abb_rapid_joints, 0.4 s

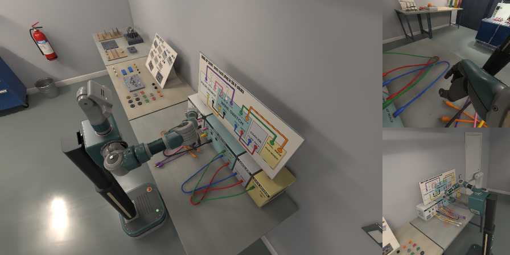R joints 103 9 -125 77 -70 111 43, 515 -123 1019, 21 -50 -84, -89 -45 4, 18, tips 15 24 125, 15 70 125, 6 43 74, -10 40 66, -21 39 60. Torso joints 751. Base. Camera 157 -684 1979, 31 57 -76, 88 -48 1
MoveAbsJ [102.9,9.0,-125.0,77.2,-70.1,111.4,43.0], vmax, fine, tool0;
g_MoveTo 17.8;
Set_thumb [14.9,24.0,124.5];
Set_index [15.2,70.0,125.4];
Set_middle [6.2,43.5,74.2];
Set_ring [-9.9,40.3,66.0];
Set_little [-21.2,38.9,59.8];
Set_torso [751.0];
Set_base [0.0,0.0,0.0];

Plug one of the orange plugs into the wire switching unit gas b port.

MoveAbsJ [88.7,0.7,-125.2,58.3,-68.5,109.5,48.1], vmax, fine, tool0;
Set_thumb [14.9,24.6,124.5];
Set_index [15.1,69.6,125.3];
Set_middle [6.2,43.7,74.5];
Set_ring [-10.0,40.5,66.1];
Set_little [-20.9,38.8,59.7];
Set_torso [751.8];
Set_base [0.1,0.0,0.0];
